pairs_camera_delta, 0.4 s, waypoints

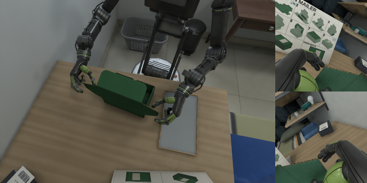R -236 -23 713, 52 85 5, -81 51 -28, 50, tips 15 16 124, 23 81 126, 6 81 125, -10 40 65, -21 39 59. L 81 91 658, -91 32 28, -17 -88 45, 48, tips 15 -17 124, 24 -81 125, 7 -80 125, -10 -40 65, -21 -39 59. Base. Camera 798, 2 -46 -89

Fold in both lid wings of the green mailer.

R: position x=+0 y=-1 z=+0 rotation rx=+0.1 ry=+0.0 rz=+0.0 grip=-10 thumb thumb_x=+0 thumb_y=+4 thumb_z=+0 index index_x=+0 index_y=-6 index_z=+0 middle middle_x=+0 middle_y=-6 middle_z=-1 ring ring_x=+0 ring_y=+0 ring_z=+1 little little_x=+0 little_y=+0 little_z=+1 | L: position x=+0 y=-1 z=+0 rotation rx=-0.1 ry=+0.0 rz=+0.0 grip=-9 thumb thumb_x=+0 thumb_y=-4 thumb_z=+0 index index_x=+0 index_y=+7 index_z=+0 middle middle_x=+0 middle_y=+6 middle_z=+0 ring ring_x=+0 ring_y=+0 ring_z=+0 little little_x=+0 little_y=+0 little_z=+1 | base forward=+0 left=+0 turn_left=+0.0
